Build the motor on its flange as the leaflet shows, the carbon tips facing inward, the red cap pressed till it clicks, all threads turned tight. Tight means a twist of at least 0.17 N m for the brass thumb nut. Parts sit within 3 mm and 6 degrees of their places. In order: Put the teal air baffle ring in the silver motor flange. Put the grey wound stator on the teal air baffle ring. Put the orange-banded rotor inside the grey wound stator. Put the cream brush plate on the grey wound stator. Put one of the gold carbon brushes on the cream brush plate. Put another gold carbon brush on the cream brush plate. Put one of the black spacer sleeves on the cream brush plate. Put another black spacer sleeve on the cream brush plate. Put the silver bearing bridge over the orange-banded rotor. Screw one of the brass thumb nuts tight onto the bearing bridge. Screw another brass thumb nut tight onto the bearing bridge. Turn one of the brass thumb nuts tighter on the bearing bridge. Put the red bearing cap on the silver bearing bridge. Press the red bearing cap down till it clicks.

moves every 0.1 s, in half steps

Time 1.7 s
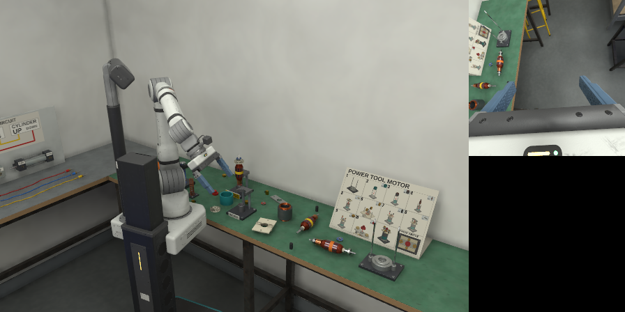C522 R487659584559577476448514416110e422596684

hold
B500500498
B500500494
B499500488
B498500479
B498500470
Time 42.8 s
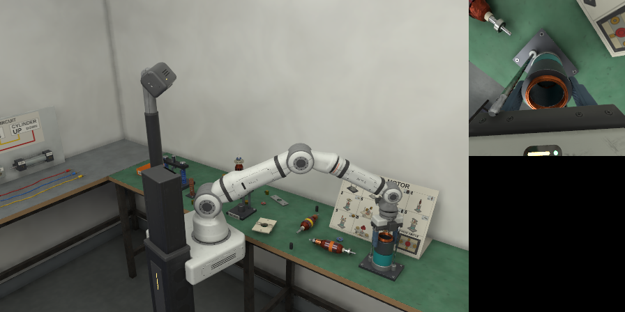C522 R646742604500600500598500521074e560649613

R498502500
hold
R498492500
hold
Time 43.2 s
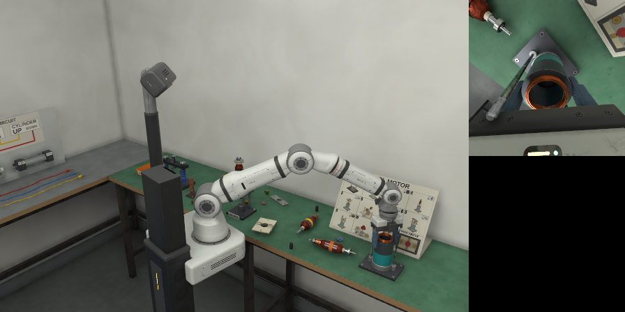C522 R646743604500600500598500521074e560650613

R500492500
hold
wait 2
R498498500500500500516
hold
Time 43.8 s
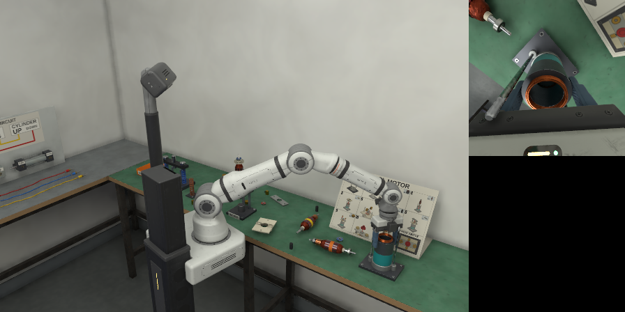C522 R646743604500600500598500521074e560650613

hold
hold
R500500502
R500484502
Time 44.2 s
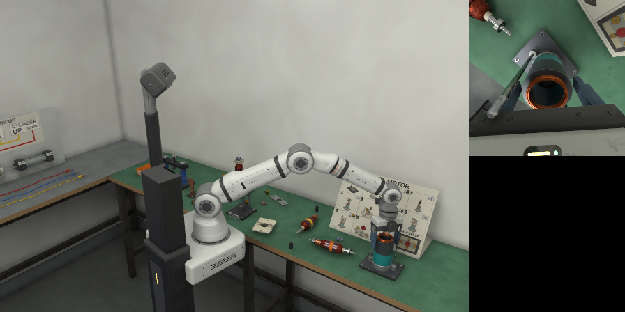C522 R646742604500600500598500521090e560650613

R500462500
R498438500
R498420500
R500404500
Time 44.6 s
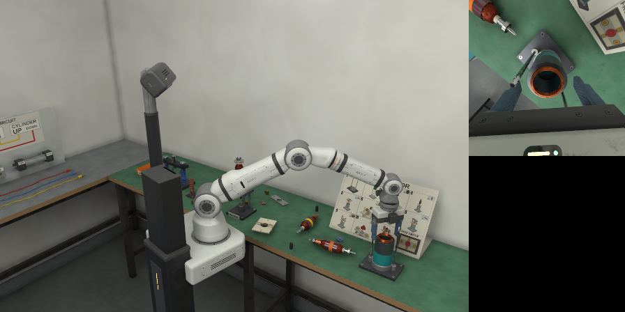C522 R646733604500600500598500521090e557645613

R495406503500498500500
R465442524496492497500
R435488545493486497500
R416518557489482494500
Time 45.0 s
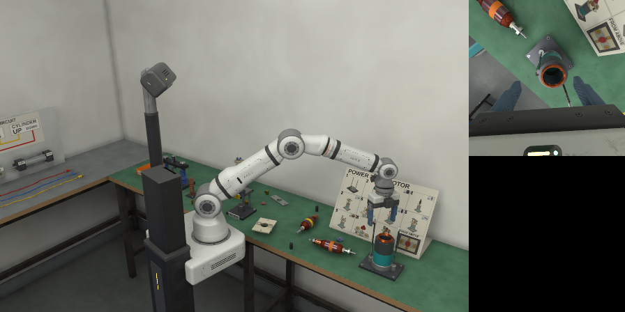C522 R639719608502600497597499526090e549633616

R416530555485478491500
R419534554484476489500
R419536554484474489500
R419538554484472489500
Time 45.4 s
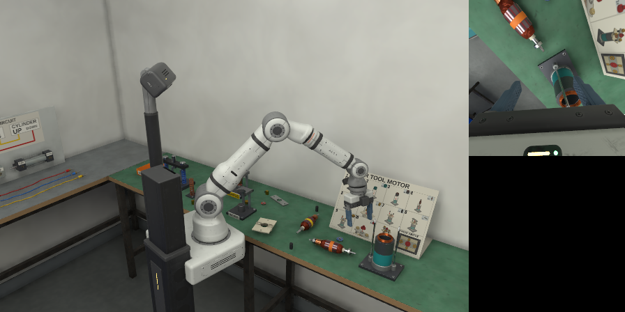C522 R624725618510599488592496540090e536620624

R421540554481472490500
R422540555481472490500
R425540553481472490500
R430536548483474491500
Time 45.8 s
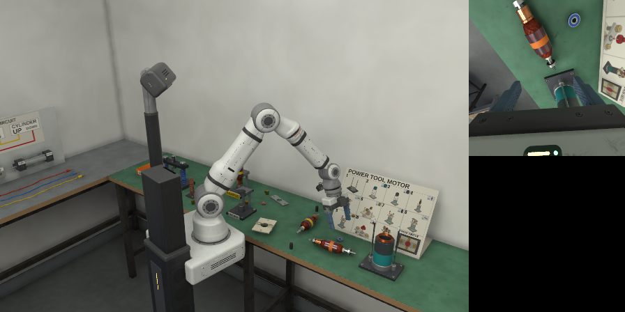C522 R606734631523595477580496560090e527614632

R435534545487476491500
R442530540489478492500
R444530538489480494500
R446530537489480494500
